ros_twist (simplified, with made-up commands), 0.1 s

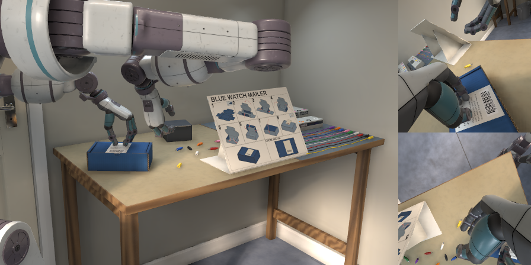R 576 -258 201, 89 -16 -43, -43 0 -90, 32, tips 21 32 153, 30 84 155, 6 84 154. L 625 -42 93, 0 0 -100, -33 94 0, 17, tips 21 -40 153, 30 -77 154, 6 -77 154. Base. Camera -807 -721 557, 93 24 -26, 25 -97 1

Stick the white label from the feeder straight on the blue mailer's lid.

right_twist: {linear: {x: 0.000, y: 0.000, z: 0.000}, angular: {x: 0.00, y: 0.00, z: 0.00}}
right_gripper: {position: 0.032}
right_thumb: {thumb_x: 0.000, thumb_y: 0.000, thumb_z: 0.000}
right_index: {index_x: 0.000, index_y: 0.000, index_z: 0.000}
right_middle: {middle_x: 0.000, middle_y: 0.000, middle_z: 0.000}
left_twist: {linear: {x: -0.005, y: 0.005, z: -0.013}, angular: {x: 0.00, y: 0.00, z: 0.00}}
left_gripper: {position: 0.017}
left_thumb: {thumb_x: 0.000, thumb_y: 0.000, thumb_z: 0.000}
left_index: {index_x: 0.000, index_y: 0.000, index_z: 0.000}
left_middle: {middle_x: 0.000, middle_y: 0.000, middle_z: 0.000}
cmd_vel: {linear: {x: 0.000, y: 0.000}, angular: {z: 0.00}}
